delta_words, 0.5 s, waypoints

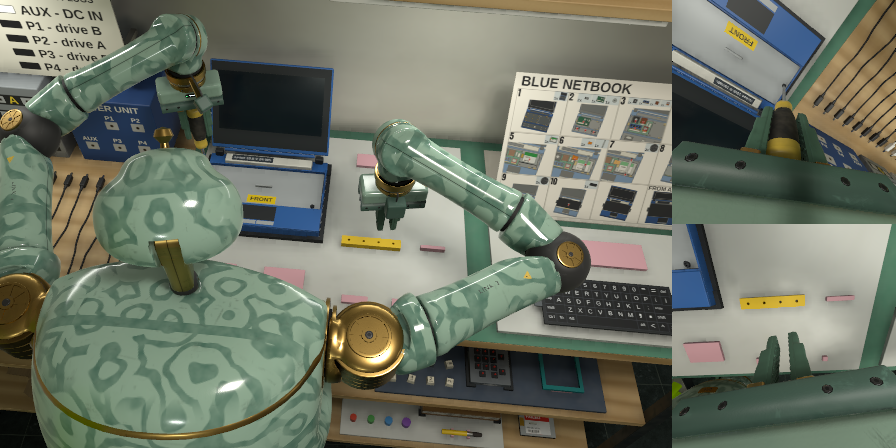R 120 869 654, 0 100 5, 100 0 9, 13. L -241 821 833, 0 100 -1, -97 0 -26, 29. Base. Camera 1842, 3 80 60, 100 -3 0

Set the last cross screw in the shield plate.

R right 0 L right 3 down 2 tipaway 1 cw 61 close 29 B500500500
